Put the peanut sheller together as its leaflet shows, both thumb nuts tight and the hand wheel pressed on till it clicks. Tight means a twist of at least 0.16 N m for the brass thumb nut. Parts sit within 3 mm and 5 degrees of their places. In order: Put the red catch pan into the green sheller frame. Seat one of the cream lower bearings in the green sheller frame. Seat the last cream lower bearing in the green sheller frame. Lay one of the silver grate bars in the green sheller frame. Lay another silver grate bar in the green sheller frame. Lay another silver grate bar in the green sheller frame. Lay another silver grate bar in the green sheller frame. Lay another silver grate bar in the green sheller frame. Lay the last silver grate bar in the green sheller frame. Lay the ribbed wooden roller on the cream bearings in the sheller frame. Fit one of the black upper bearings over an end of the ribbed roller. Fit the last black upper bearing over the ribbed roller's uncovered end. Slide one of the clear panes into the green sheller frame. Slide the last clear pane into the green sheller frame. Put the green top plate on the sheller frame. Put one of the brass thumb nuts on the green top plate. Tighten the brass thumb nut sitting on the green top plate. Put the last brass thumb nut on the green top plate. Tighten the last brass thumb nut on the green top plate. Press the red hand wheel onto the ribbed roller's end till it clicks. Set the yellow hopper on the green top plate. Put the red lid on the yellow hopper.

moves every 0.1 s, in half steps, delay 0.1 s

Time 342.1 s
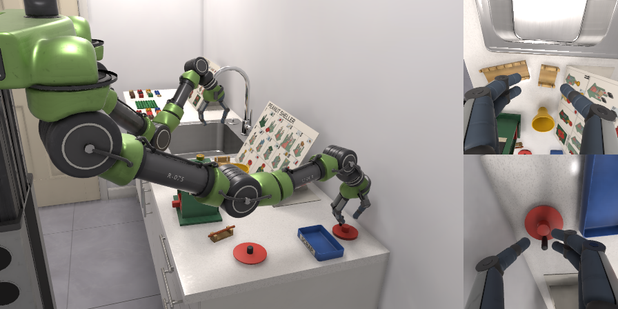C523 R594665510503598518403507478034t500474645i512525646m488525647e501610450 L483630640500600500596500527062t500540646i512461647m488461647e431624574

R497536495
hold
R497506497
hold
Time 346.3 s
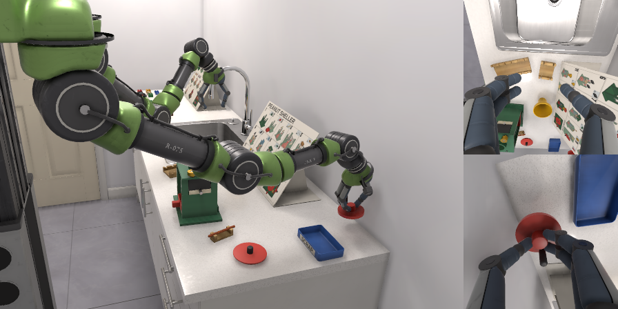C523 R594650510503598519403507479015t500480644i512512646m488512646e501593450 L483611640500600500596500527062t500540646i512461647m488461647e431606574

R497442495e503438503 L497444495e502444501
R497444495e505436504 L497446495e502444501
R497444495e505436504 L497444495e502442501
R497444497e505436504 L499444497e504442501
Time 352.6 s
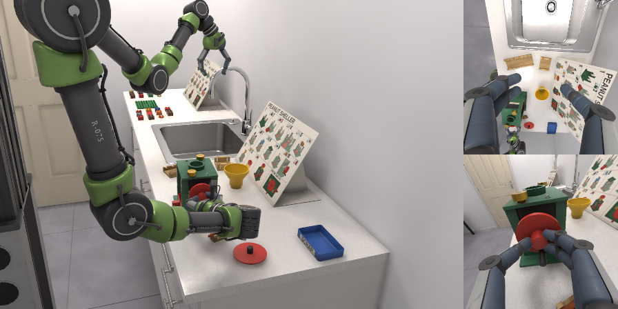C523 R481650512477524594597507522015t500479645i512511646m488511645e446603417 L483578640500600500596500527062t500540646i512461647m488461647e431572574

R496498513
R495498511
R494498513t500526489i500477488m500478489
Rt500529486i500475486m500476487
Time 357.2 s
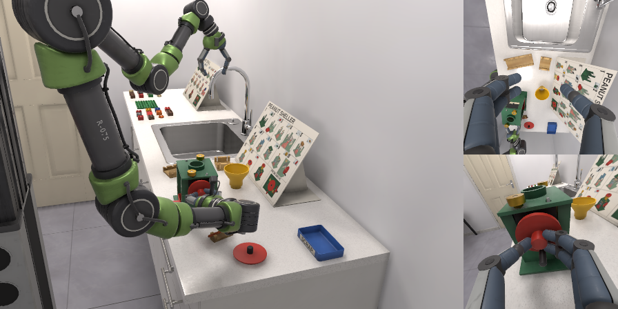C523 R480650516476525594597508523015t500480644i512511645m488511645e447602419 L483578640500600500596500528062t500540646i512461647m488461647e431572574

R502498486
hold
R500498487
hold
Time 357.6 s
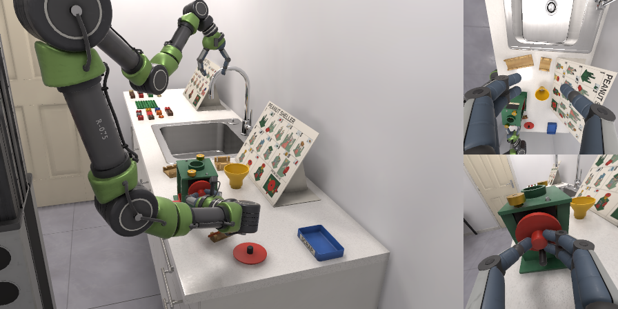C523 R480650515476525594597508523015t500480644i512511646m488511646e447602419 L483578640500600500596500528062t500540646i512461647m488461647e431572574

hold
hold
R499498497t500517493i500486494m500486494 L506510475500504500500t500508500i500491500m500492500
R497498501t500499500i500499500m500499500 L517526453500508500500t500517500i500483500m500483500
R497498503t500499500i500501500m500501500 L529556425499510502500t500521500i500478500m500478500
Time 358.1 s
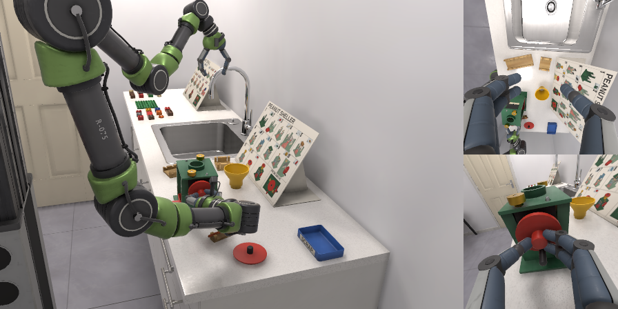C523 R480650515476525594597508523016t500479644i512512646m488511646e447602419 L484579639500600500596500527070t500544646i512457647m488457647e431574572

Rt500498500i500503500m500503500 L537582409499510502500
Rt500498500i500504500m500504500 L541604400499510502500
Rt500495500i500510500m500510500 L542614398500510500500
Rt500494500i500512500m500511500 L542616398500510500500
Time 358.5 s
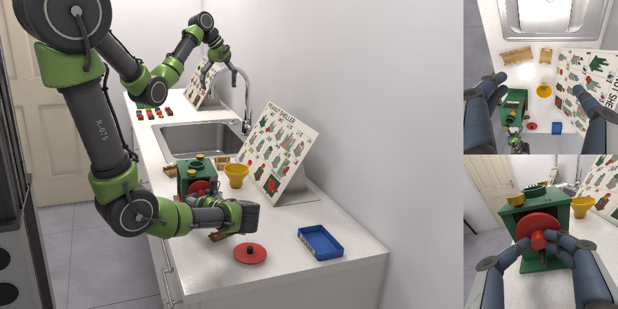C523 R480650516476525594597508523022t500476644i512515646m488515646e447602419 L490593624499600500598501521107t500562646i512438647m488438647e430584559

R500500494t500497501i500512501m500508500 L542618398500510500500
R506498473t500501501i500510501 L542620398500510500500
R512498447497500497500t500503501i500506501 L540620397500510500500
R517490417483508482500i500499500 L540620399500510500500
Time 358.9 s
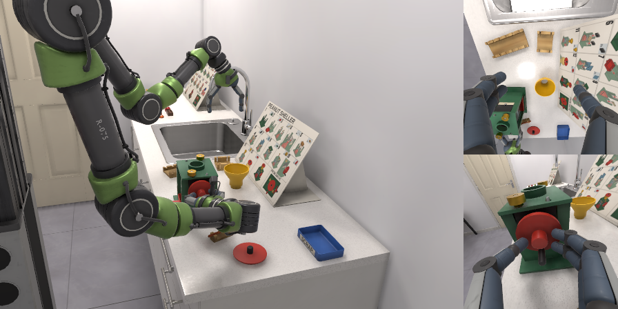C523 R480650515476525594597508523037t500472645i512527646m488524646e447602419 L496610610499600500599501516108t500562646i512438647m488438647e428591548

R518482395466518467500i500497500 L538618403500510500500
R519470370455526455500i500496500 L537618407502508501500
R520464353451530449500 L533616412502508501500
R523460344452532445500 L527604427500508500500
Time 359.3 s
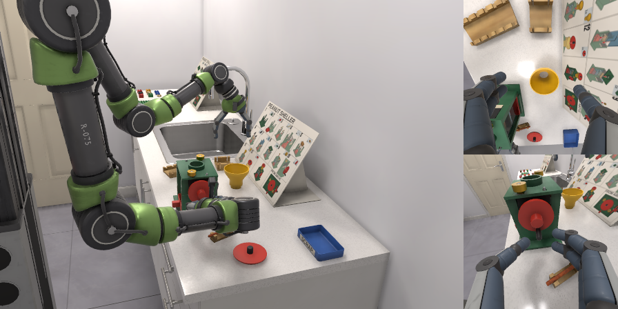C523 R484647496491545589599494514034t500474645i512525646m488524646e430604406 L504633593498600500599502510108t500563646i512438647m488438647e423597535

R524460340452532445500 L519586445500510500500
R524462340453532443500 L512556468
R524466340451532443500 L505530483
R524472342449534440500 L502510494
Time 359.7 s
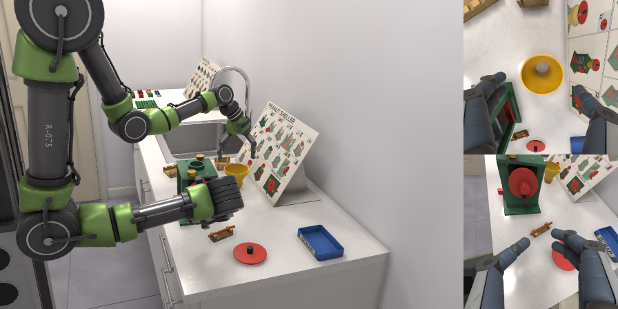C523 R489642470523565573594465502033t500474645i512524646m488524646e409601400 L507646584498600500600502505108t500563646i512438647m488438647e422598532

R521480350450534438500
R514492379455532442500
R510502415463526451500
R504506453475516465500
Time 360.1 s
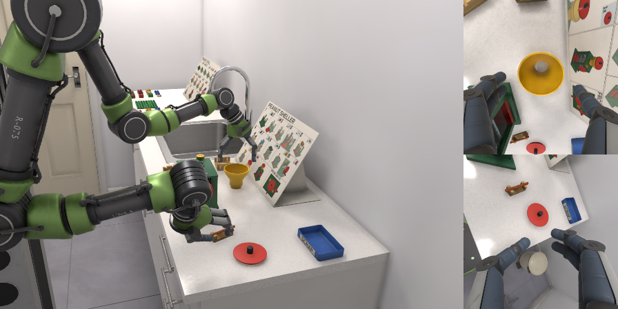C523 R493639447556568547578437499033t500474645i512524646m488524646e391594396 L508647584498600500600502505108t500563646i512438647m488438647e422598531

hold
R500502492494504492500
hold
hold
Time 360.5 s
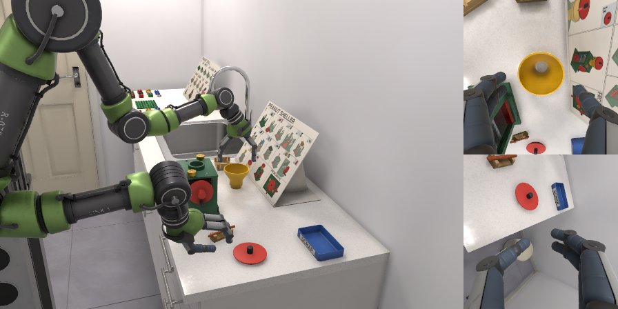C523 R494640442566565539570429501033t500474645i512524646m488524646e388591393 L508647584498600500600502505108t500563646i512438647m488438647e422598532

hold
hold
hold
R498500499 L496498499
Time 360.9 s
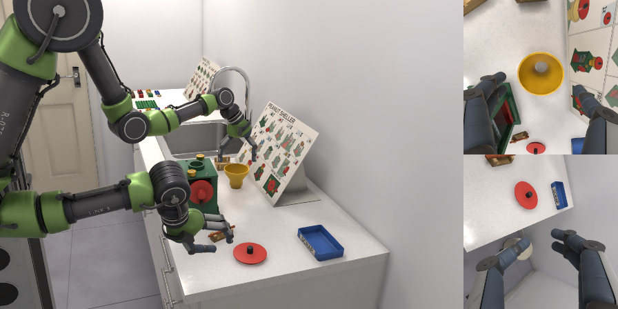C523 R494640442566565538570428500033t500474645i512524646m488524646e388591392 L508647584498600500600502505108t500563646i512438647m488438647e422598531

hold
hold
R498500499
L498498499
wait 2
L498514499
L498530499500502500500
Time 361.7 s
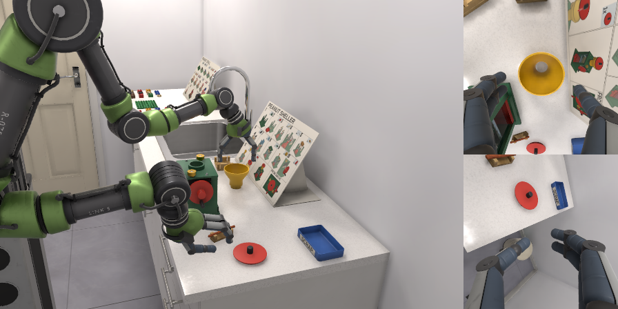C523 R494640442566565538570428501033t500474645i512524646m488524646e388591392 L507647584498600500600502505108t500563646i512438647m488438647e422598531

L498546499
L498552499
L498546499501502498500
L496536499
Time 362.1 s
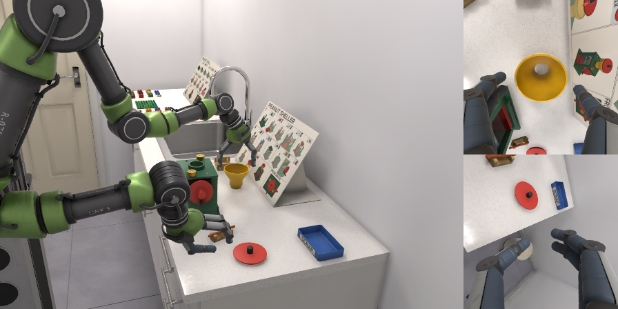C523 R494640442566565538570428500033t500474645i512524646m488524646e388591392 L508654584498600500600502504108t500563646i512438647m488438647e422598532

L496522499
hold
hold
hold
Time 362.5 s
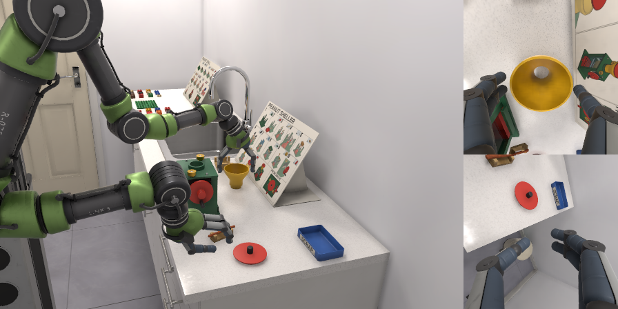C523 R494640442566565538570428500033t500474645i512524646m488524646e388591392 L507658584498600500600502504108t500563646i512438647m488438647e422598531

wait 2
L500498500t500496500i500504500m500503500
Li500505500m500504500
Lt500496500m500504500
Lt500496500i500505500m500504500
Lt500496500i500505500m500504500
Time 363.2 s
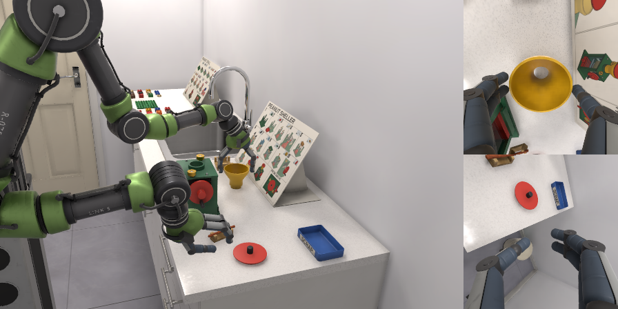C523 R494640442566565538570428500033t500474645i512524646m488524646e388591392 L507658584498600500600502504099t500558646i512442647m488442647e422598532

Lt500496500i500505500m500504500
Lt500496500i500505500m500504500
Lt500501500i500501500m500505500
L499498497t500501500
Lt500493500i500505500
Lt500480500i500514501m500511501
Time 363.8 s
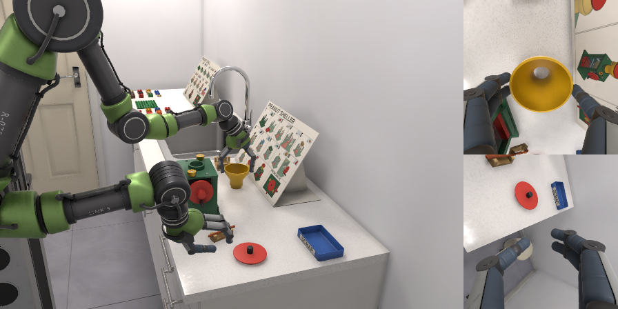C523 R494640442566565538570428500033t500474645i512524646m488524646e388591392 L508658584498600500600502504093t500557645i512446646m488447647e422598531

L499494497t500470498i500521500m500519500
L495474494500502500500t500469497i500524499m500523499
L491448489500504500500t500469497i500526499m500525499
L479416475500508500500
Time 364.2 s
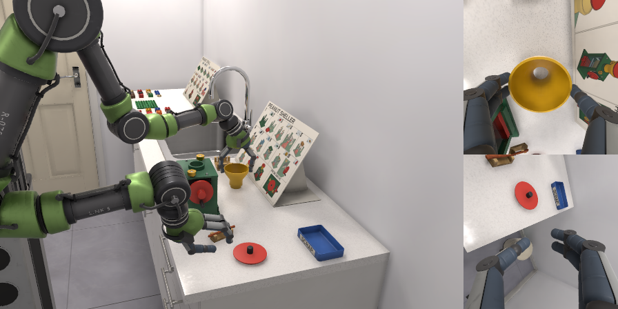C523 R494640442566565538570428501033t500474645i512524646m488524646e388591392 L507656584498600500600502503088t500552645i512447647m488447647e421599531

L465392458500510500500t500470497
L451378441500512500500
L444374430499512502500
L438376424499512502500
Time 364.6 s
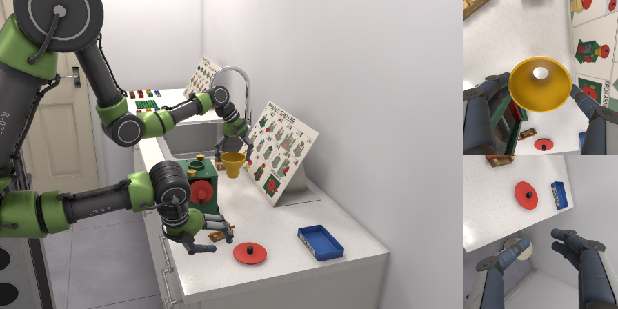C523 R494640443566565538570428501033t500474645i512524646m488524646e388591392 L503642579499600501600501498088t500552645i512447647m488447647e417600528

L435378419499512502500
L432382416497514501500
L430386414497514501500
L426392408497514501500
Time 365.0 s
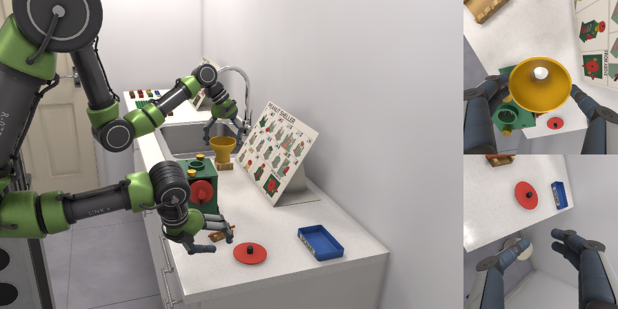C523 R494640442566565538570428500033t500474645i512524646m488524646e388591392 L492619564499600501600501490088t500552645i512447647m488447647e410602522

L423402403499516502500
L418432399499518502500
L419470402499518502500
L438518424499516502500
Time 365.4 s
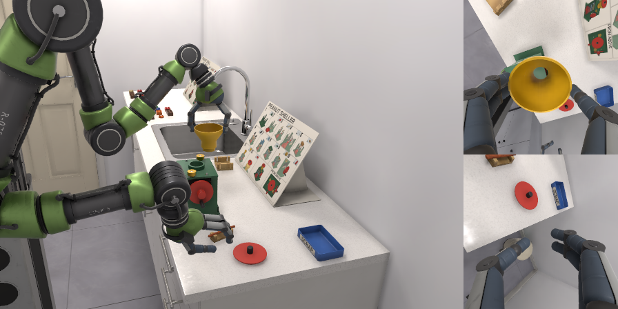C523 R494640442566565538570428500033t500474645i512524646m488524646e388591392 L479605549499600501598501481088t500552645i512447647m488447647e403604516

L460548452
L480548477497506501500
hold
hold
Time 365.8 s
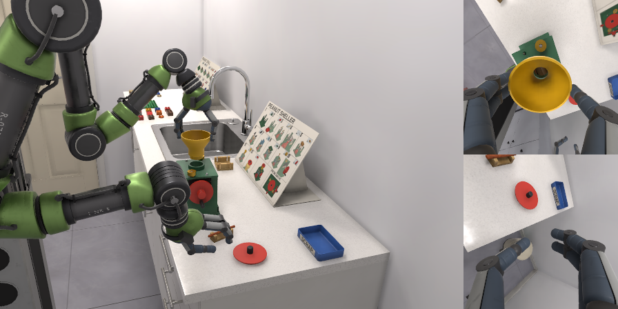C523 R494640442566565538570428500033t500474645i512524646m488524646e388591392 L473611541498600501597502476088t500552645i512447647m488447647e394604511

hold
hold
hold
hold
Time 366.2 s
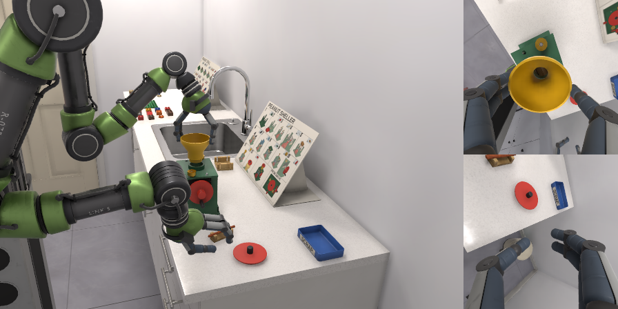C523 R494640442566565538570428500033t500474645i512524646m488524646e388591392 L473612541498600501597502475088t500552645i512447647m488447647e394604511

L500504500
L502510501503502499500
L502514501
L501516498
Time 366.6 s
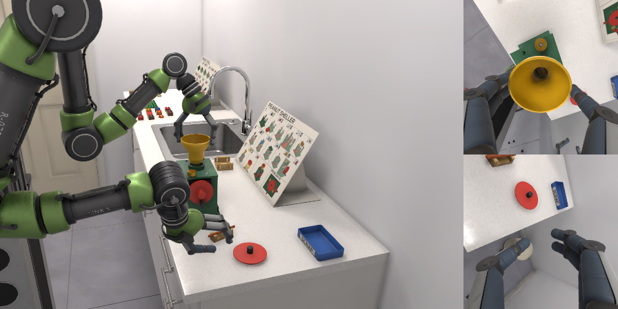C523 R494640442566565538570428500033t500474645i512524646m488524646e388591392 L473613541499600501597502475088t500552645i512447647m488447647e393604511

L501516498
L498516499
L498516499
L498516499
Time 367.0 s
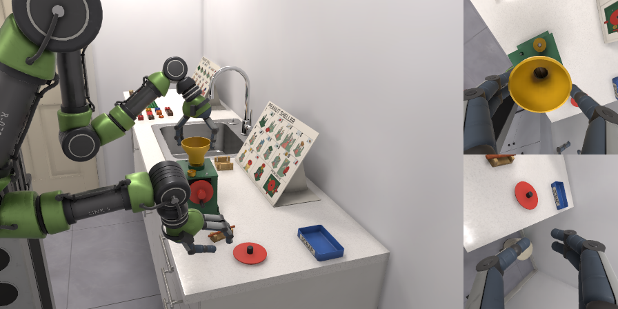C523 R494640442566565538570428500033t500474645i512524646m488524646e388591392 L473616541499600502597502474088t500552645i512447647m488447647e392604510

L498512499
hold
hold
hold
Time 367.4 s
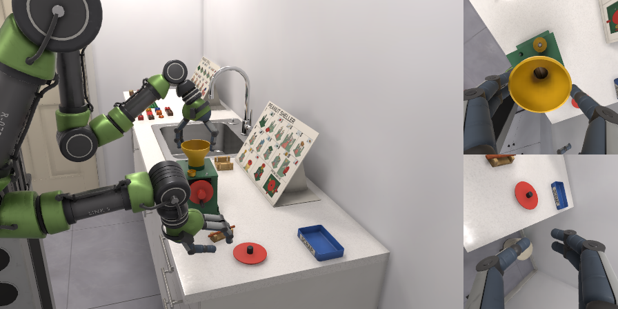C523 R494640442566565538570428500033t500474645i512524646m488524646e388591392 L473618541499600502597502474088t500552645i512447647m488447647e391604509

hold
hold
L500500500
hold
hold
L500498500
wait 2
Lt500485500i500513500m500513500
Lt500500501i500500501m500500501
Lt500501500i500499500m500498500
Lt500502500i500497500m500497500
Lt500503500i500497500m500497500
Lt500508500i500493500m500494500
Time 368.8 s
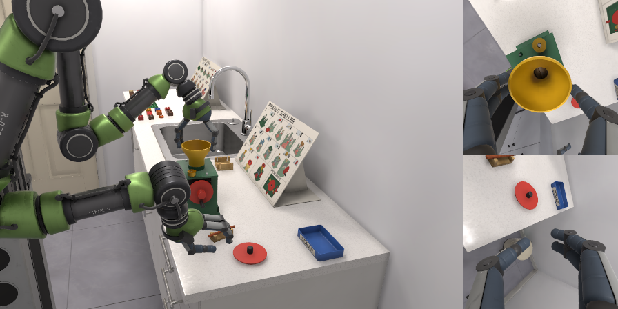C523 R494640442566565538570428500033t500474645i512524646m488524646e388591392 L473618541499600502597502474095t500555645i512444647m488443647e391604509

Lt500507500i500495500m500496500
L498498499t500504500i500498500m500498500
L498484499
L498468499
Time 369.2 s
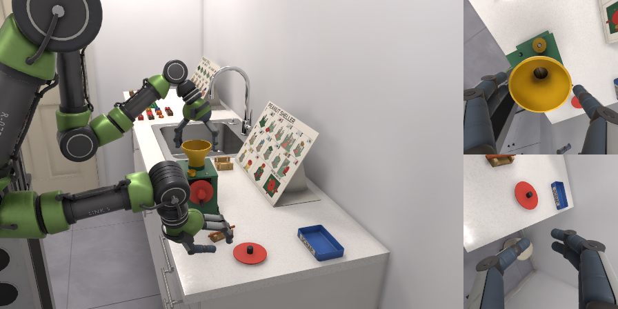C523 R494640442566565538570428500033t500474645i512524646m488524646e388591392 L473617541499600502597502475105t500562645i512440647m488440647e391604509

L498458499
L498458499
L498470499
hold
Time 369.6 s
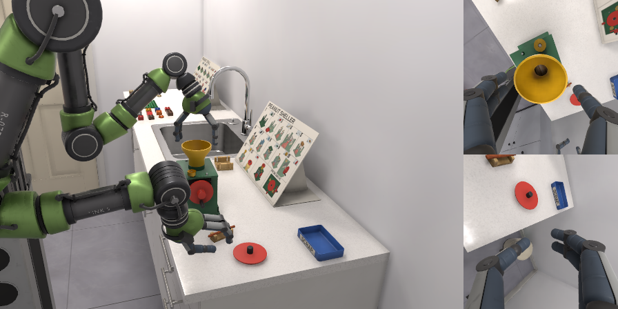C523 R494640442566565538570428500033t500474645i512524646m488524646e388591392 L473611541499600502597501475105t500562645i512440647m488440647e394604511

hold
hold
hold
L505470491500502500500t500491500i500508500m500508500
L515444479500508500500t500488500i500511500m500511500
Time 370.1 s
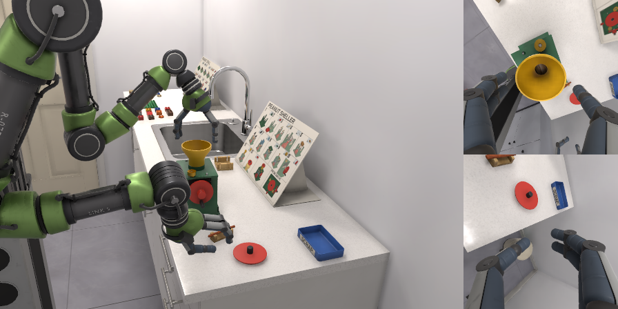C523 R494640442566565538570428500033t500474645i512524646m488524646e388591392 L473609541499600502597502474101t500560645i512441647m488441647e396604512

L537446447501514503500t500488500i500511500m500511500
L558472415501520503500t500488500i500511500m500511500
L573514393501522504500t500488500i500511500m500511500
L577546386501520503500t500488500i500512500m500511500
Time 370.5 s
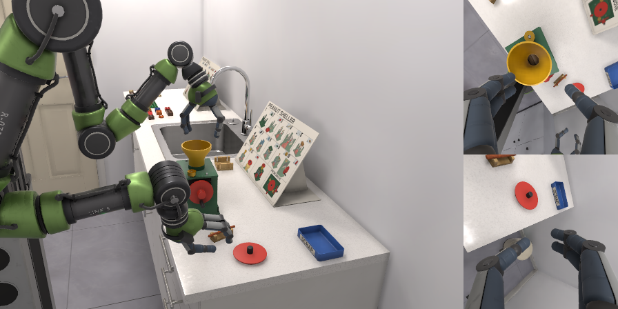C523 R494640442566565538570428500033t500474645i512524646m488524646e388591392 L482604530498600503594503465071t500544646i512456647m488456647e404604515

L577572388501520503500t500488500i500512500m500512500
L573586391499518502500t500488500i500512500m500512500
L570596394499518502500t500488500i500512500m500512500
L567602397499516502500t500488500i500512500m500513500
